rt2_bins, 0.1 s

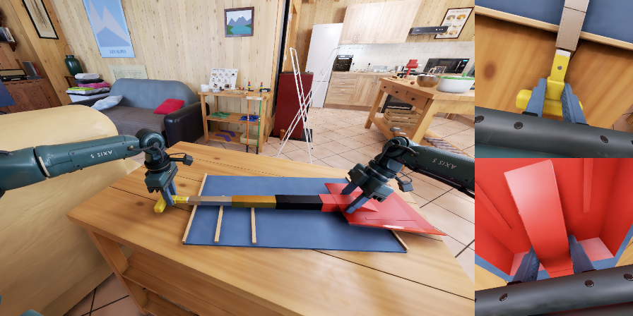R 603 -184 35, -10 39 -91, -97 -25 0, 42. L 464 357 32, 3 -9 -100, -97 -24 -1, 24. Base. Camera 116 26 436, 83 25 -50, 29 -96 0

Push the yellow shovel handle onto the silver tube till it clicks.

0 128 128 128 128 128 128 181 130 124 128 128 128 128 254 128 128 128
